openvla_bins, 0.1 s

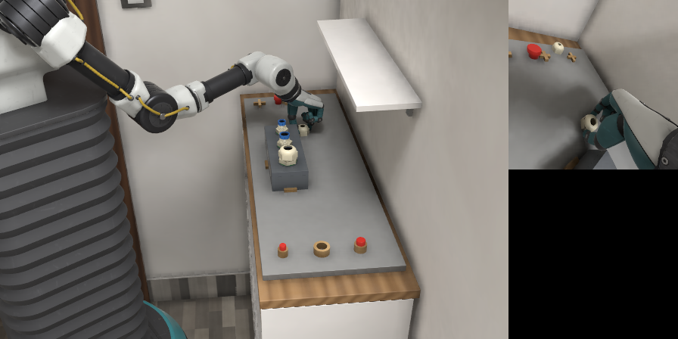R 132 -110 1580, 4 84 54, 80 -35 49, 15, tips 15 25 124, 15 67 126, 6 44 73, -10 40 65, -21 39 59. Base. Camera 796, -3 -84 -54

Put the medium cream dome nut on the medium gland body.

128 128 128 128 128 128 1 128 128 128 128 128 128 128 128 127 128 128 127 128 128 128 128 128 128
